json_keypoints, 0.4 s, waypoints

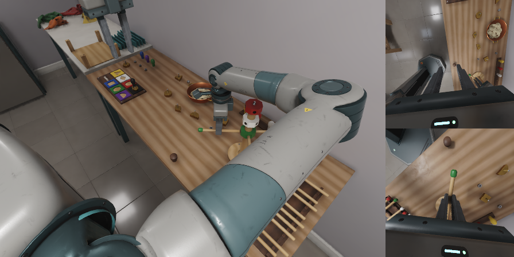R 630 -95 175, 0 0 -100, 89 45 0, 11. L 521 211 498, 0 0 -100, 95 -31 0, 44. Base. Camera 113 -325 803, 56 39 -74, 52 -85 -5
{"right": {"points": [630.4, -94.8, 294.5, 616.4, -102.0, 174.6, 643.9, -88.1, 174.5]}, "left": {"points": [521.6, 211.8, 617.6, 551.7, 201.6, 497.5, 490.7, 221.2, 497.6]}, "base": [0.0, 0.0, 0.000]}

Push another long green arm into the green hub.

{"right": {"points": [637.2, -108.0, 294.7, 628.9, -113.5, 174.7, 646.8, -104.5, 174.7]}, "left": {"points": [521.5, 211.9, 617.6, 551.7, 201.6, 497.5, 490.7, 221.3, 497.6]}, "base": [-0.1, 0.2, 0.000]}
